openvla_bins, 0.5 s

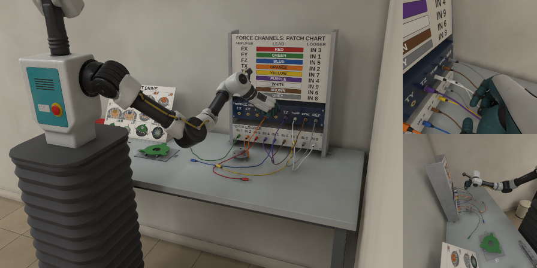R 291 -81 1570, 24 64 73, 91 12 -40, 10, tips 17 29 106, 18 65 108, 6 43 74, -10 40 66, -21 39 59. Base. Camera 736, -5 -93 -36

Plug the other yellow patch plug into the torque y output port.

108 144 129 122 107 119 26 128 128 128 128 128 128 128 128 128 128 128 128 128 128 128 128 128 128
